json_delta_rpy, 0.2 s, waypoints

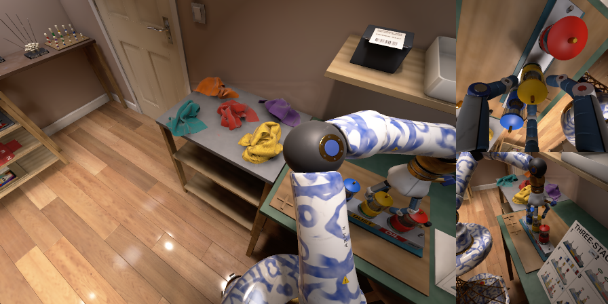R 469 -62 139, 0 -1 -100, -100 2 0, 54, tips 0 -35 147, 31 18 146, -30 17 147. Base. Camera 4 192 682, 53 34 -78, 54 -84 0

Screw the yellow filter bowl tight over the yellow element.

{"arm": {"grip": 0.41, "thumb": {"thumb_x": 0.0, "thumb_y": -2.4, "thumb_z": -0.1}, "index": {"index_x": 1.2, "index_y": 0.4, "index_z": 0.0}, "middle": {"middle_x": -2.4, "middle_y": 1.5, "middle_z": -0.1}}, "base": {"forward": 0.2, "left": 0.1, "turn_left": 0.0}}
